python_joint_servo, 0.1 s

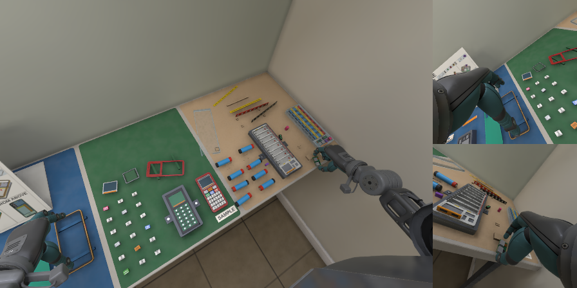R joints -60 11 32 121 45 -21 -13, 224 -490 842, 23 -8 -97, 93 -27 24, 25, tips 15 18 124, 15 74 126, 6 43 74, -10 40 66. L joints -31 46 9 142 26 -71 32, 368 312 980, 0 1 -100, -100 0 0, 96, tips 15 12 123, 21 -106 124, 4 -106 125, -13 -107 122. Torso joints 452. Base. Camera 184 50 1499, 39 -30 -87, -51 -86 7
right.servo_j([-1.040, 0.198, 0.558, 2.117, 0.784, -0.362, -0.230])
right.gripper.move(0.025)
right.move_thumb(0.015, 0.018, 0.124)
right.move_index(0.015, 0.074, 0.126)
right.move_middle(0.006, 0.043, 0.074)
right.move_ring(-0.010, 0.040, 0.066)
left.servo_j([-0.536, 0.806, 0.158, 2.476, 0.451, -1.235, 0.556])
left.gripper.move(0.096)
left.move_thumb(0.015, 0.012, 0.123)
left.move_index(0.021, -0.106, 0.124)
left.move_middle(0.004, -0.106, 0.125)
left.move_ring(-0.013, -0.107, 0.122)
torso.move(0.452)
base.move(0.000, 0.000, 0.000)

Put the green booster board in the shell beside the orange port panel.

right.servo_j([-1.038, 0.199, 0.554, 2.111, 0.785, -0.358, -0.231])
right.move_ring(-0.010, 0.040, 0.065)
